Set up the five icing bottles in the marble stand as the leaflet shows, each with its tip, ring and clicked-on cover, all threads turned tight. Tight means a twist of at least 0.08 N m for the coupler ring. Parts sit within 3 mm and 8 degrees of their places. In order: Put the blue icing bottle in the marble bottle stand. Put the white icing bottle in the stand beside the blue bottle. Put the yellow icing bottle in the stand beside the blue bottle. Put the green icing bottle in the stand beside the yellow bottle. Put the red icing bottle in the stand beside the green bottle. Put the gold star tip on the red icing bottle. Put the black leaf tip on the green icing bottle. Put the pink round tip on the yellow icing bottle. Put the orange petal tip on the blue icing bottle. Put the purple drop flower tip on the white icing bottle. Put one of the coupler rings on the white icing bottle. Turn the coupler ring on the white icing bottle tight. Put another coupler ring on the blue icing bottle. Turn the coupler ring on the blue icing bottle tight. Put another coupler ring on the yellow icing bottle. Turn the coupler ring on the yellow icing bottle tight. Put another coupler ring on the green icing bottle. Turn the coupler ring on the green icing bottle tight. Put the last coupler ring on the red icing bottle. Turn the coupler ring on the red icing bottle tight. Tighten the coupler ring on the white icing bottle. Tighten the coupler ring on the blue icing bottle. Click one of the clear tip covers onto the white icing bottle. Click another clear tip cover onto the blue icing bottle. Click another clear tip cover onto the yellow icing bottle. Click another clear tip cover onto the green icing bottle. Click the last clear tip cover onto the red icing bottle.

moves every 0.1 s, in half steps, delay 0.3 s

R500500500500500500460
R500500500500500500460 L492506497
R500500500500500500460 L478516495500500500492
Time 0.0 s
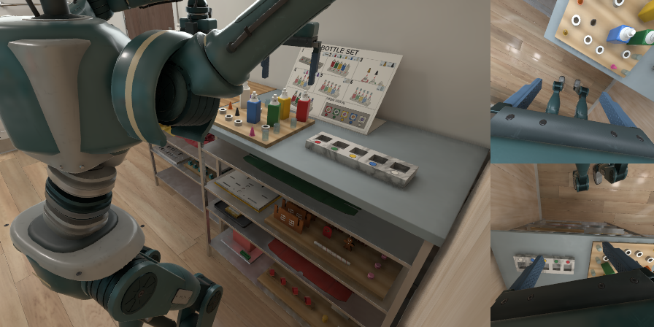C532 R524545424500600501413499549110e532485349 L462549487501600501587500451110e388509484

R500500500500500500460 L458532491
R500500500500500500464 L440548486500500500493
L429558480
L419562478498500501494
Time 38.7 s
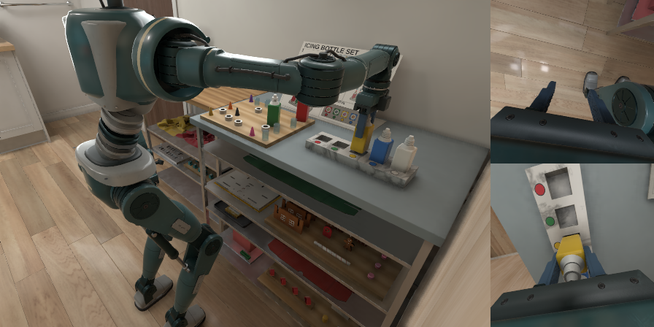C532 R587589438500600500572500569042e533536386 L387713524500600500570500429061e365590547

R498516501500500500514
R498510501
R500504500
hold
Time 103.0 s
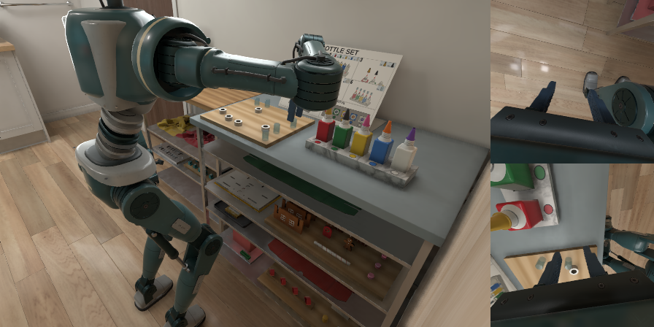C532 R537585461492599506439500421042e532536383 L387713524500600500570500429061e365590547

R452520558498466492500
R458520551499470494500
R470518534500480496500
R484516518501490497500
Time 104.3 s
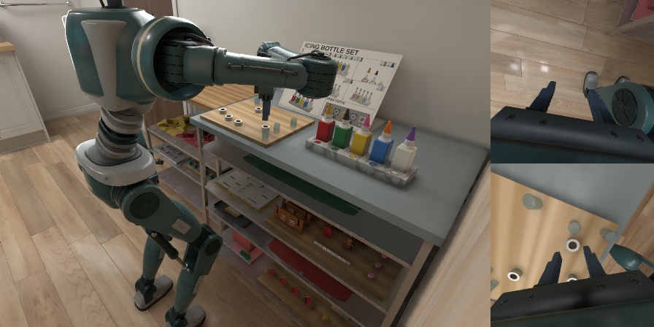C532 R518594483500600500480500402042e538540411 L387713524500600500570500429061e365590546

R500540500
R500526500
R500512500
hold
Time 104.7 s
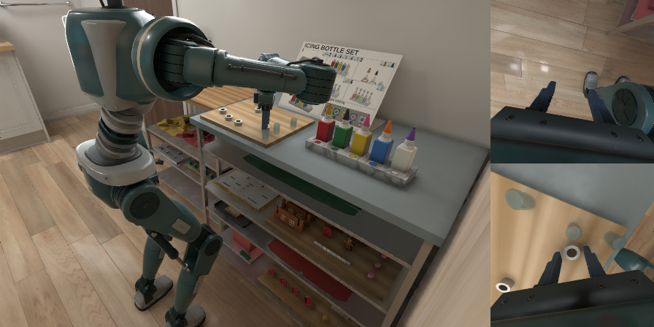C532 R518604483499600500480500402042e537543410 L387713524500600500570500429061e365590546

hold
R500500500500498500481
hold
hold
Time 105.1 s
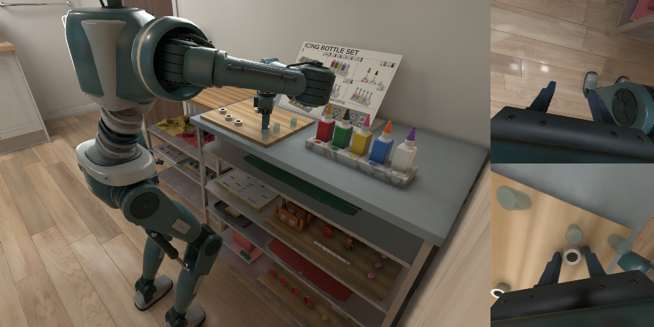C532 R518606483500600500480500402042e537545410 L387713524500600500570500429061e365590546

hold
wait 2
R500482500
R502464499e504478494
R509448491500490500500
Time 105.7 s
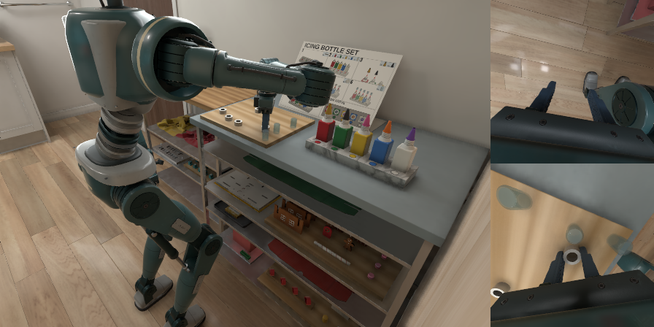C532 R518606483500600500481500402030e537545410 L387714524500600500570500429061e365590546

R519438480500480500500
R537440461500472500500
R553446444500466500500
R565456432500464500500
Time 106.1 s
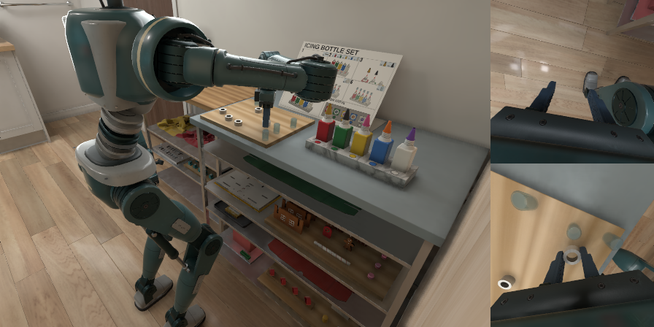C532 R519599482500600500484500401030e538541409 L387714524500600500570500429061e365590546

R570466428500464500500
R572474427500464500500
R573476424498462501500
R575478425497462499500
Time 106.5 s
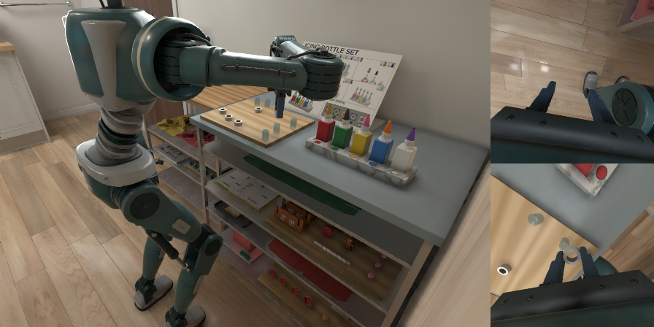C532 R530587471500600501508501400030e536536396 L387714524500600500570500429061e365590546

R575478429499464498500
R578478430500462500500
R579480432500462500500
R582478435500462500500
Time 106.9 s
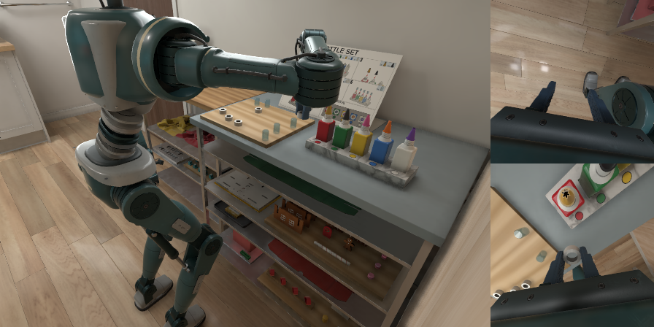C532 R546581454499600500535501407030e531535381 L387713524500600500570500429061e365590547

R585478440499462498500
R586478444499464498500
R590480447499464498500e508490516
R592480452499462498500e515488528
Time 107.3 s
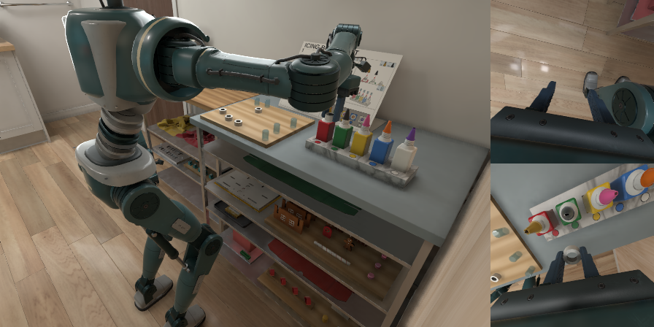C532 R564577439499600501560501420030e527534374 L387713524500600500570500429061e365590547

R596480455499462498500e520490542
R595480458499462498500e525490553
R593480459499464498500e526482565
R581488464499468498500
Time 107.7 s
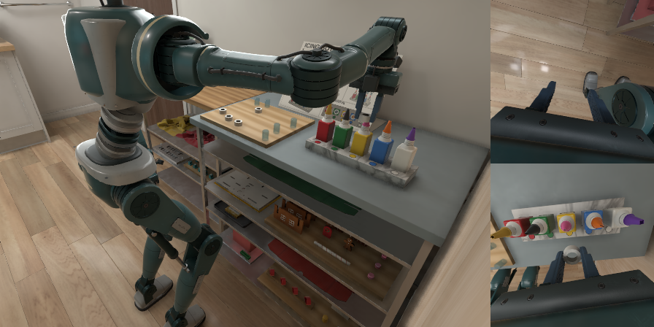C532 R586571426499600501582501443030e530532380 L387714524500600500570500429061e365590546

R566498471499474498500
R543510482499482498500
R522516494496490497500
R508512498
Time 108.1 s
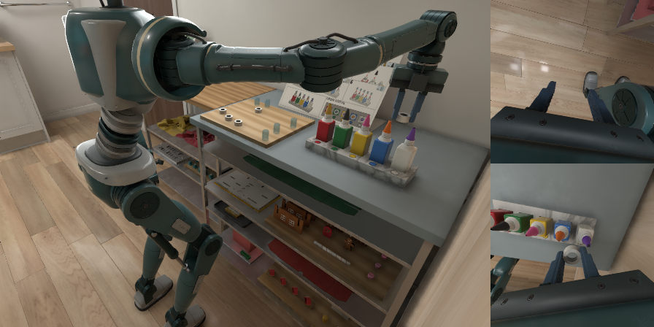C532 R603568418499600501593502463030e535529391 L387713524500600500570500429061e365590546

hold
hold
hold
hold
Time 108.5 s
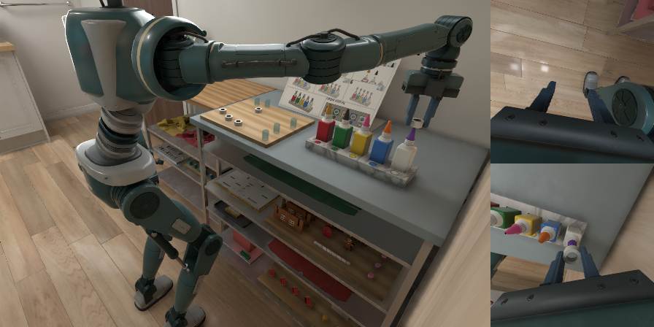C532 R609571415500600500596500472030e536528399 L387714524500600500570500429061e365590546

R502514504
R502530504
R501538502
R500536500
R500528500
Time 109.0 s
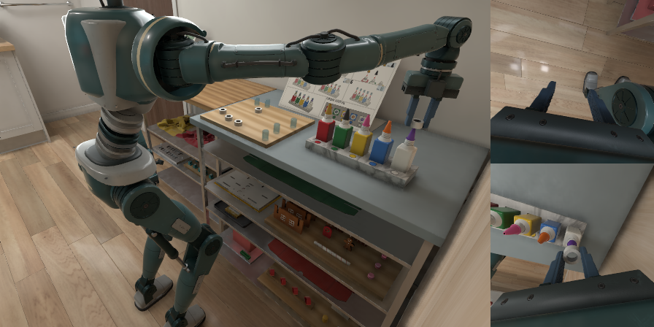C532 R609572415500600500596500472030e536528399 L387714524500600500570500429061e365590546

R500520500
R500510500
R500508500502506499500
R500508500500544500500
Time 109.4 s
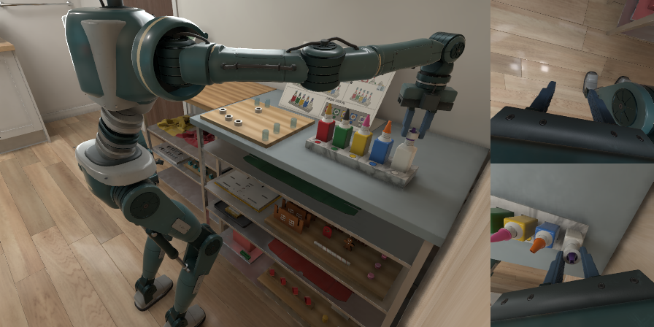C532 R609579416500600500596500471030e536532398 L387713524500600500570500429061e365590546

R500506500500584500504
R500506500500600500500
R500506500500604500500
R500506500500604500500
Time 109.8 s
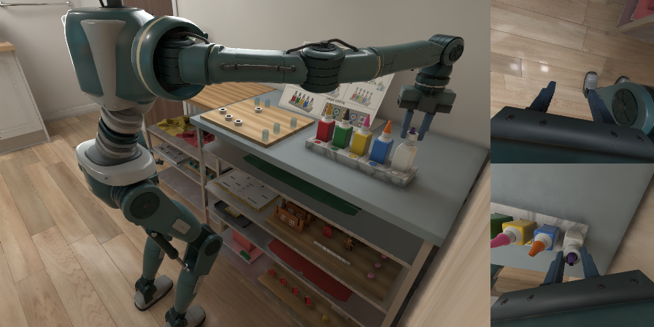C532 R609580416500600500591500458030e536532397 L387714524500600500570500429061e365590546

R500502500498604501500
R499502503498604501500
R501502502499604498500
R501502502499604498500
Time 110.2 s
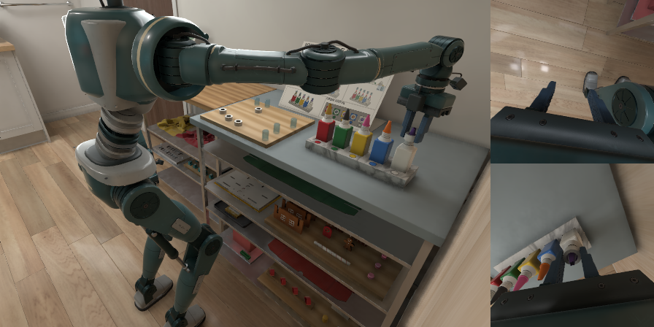C532 R609581416500600501535501406029e536533397 L387714524500600500570500429061e365590546

R501502502500602500500
R501502502500602500500
R501502502500604500500
R501502502500604500500
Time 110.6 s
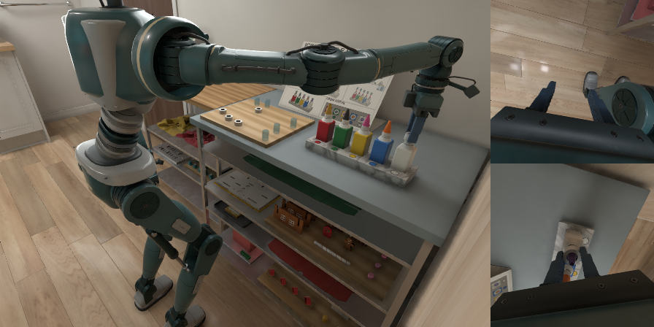C532 R609581416500600500458500409029e536533397 L387713524500600500570500429061e365590546

R501502502499604498500
R500502500499602498500
R500502500500604500500
R500502500500602500500
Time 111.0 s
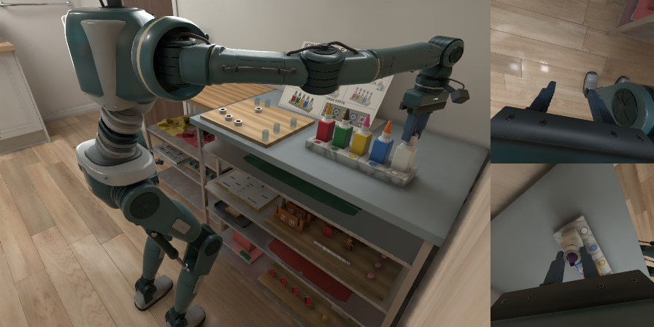C532 R609581416499600500406499467029e536533398 L387713524500600500570500429061e365590546

R501502502500600500500
R500502500500578500500
R500502500500554500510
R500502500500528500506
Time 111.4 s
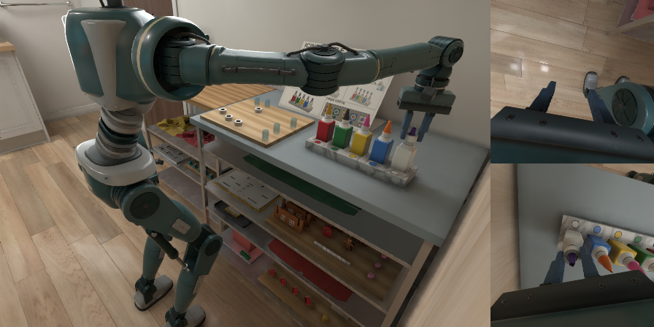C532 R609581416500600500410500543029e536534398 L387713524500600500570500429061e365590546

hold
hold
hold
hold
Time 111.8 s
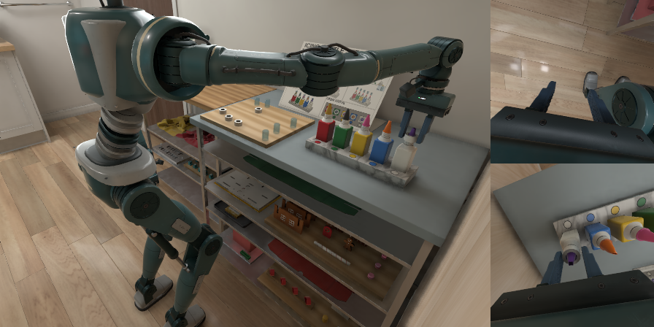C532 R609581416500600500436500577035e536534398 L387714524500600500570500429061e365590546

R500500500500454500500
R500500500500408500500
R500500500501394502500
R500500500501394502500
R500500500500392500500
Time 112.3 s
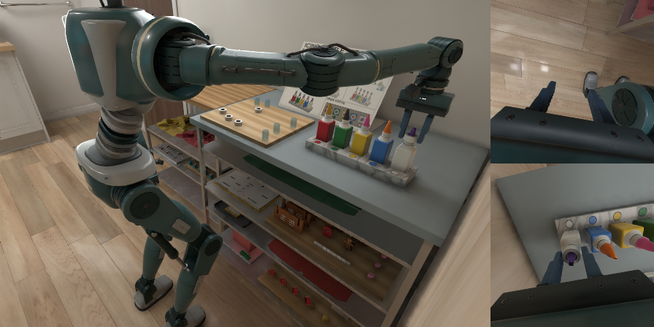C532 R609581416500600500420500560035e536534398 L387713524500600500570500429061e365590546

R499500498500392500500
R499500498501394502500
R500500500501392502500
R501500502500392500500
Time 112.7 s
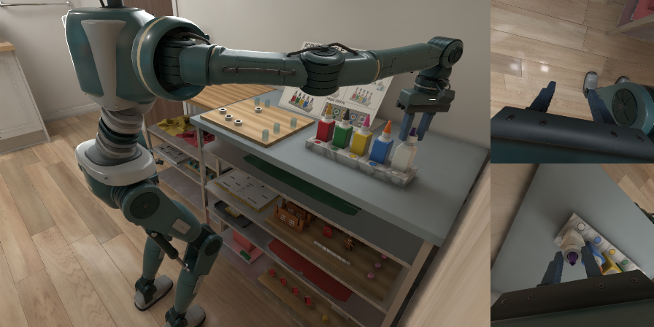C532 R609581416500600500402500483035e536534398 L387713524500600500570500429061e365590546

R500500500502392499500
R500500500501394502500
R500500500501394502500
R501500502501392502500
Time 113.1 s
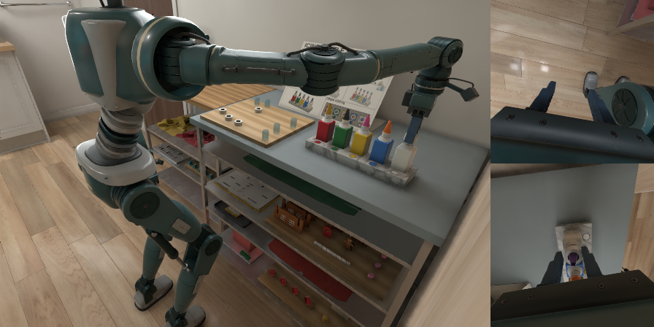C532 R609581416500600500447500415035e536534398 L387714524500600500570500429061e365590546

R501500497500392500500
R500500500502392499500
R500500500503392501500
R500500500501394502500
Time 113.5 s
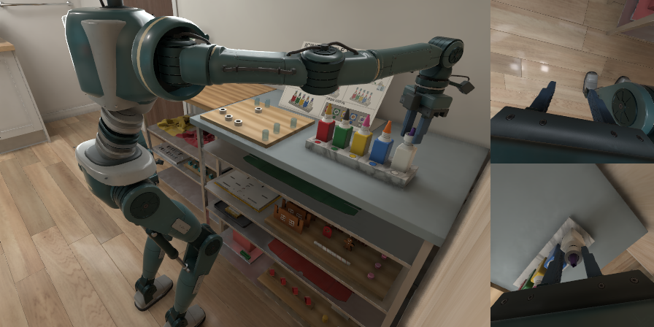C532 R609581416499600500535500406035e536533398 L387714524500600500570500429061e365590546

R500500500500394500500
R499500498500394500500
R499502498501394502500
R501500502501392502500
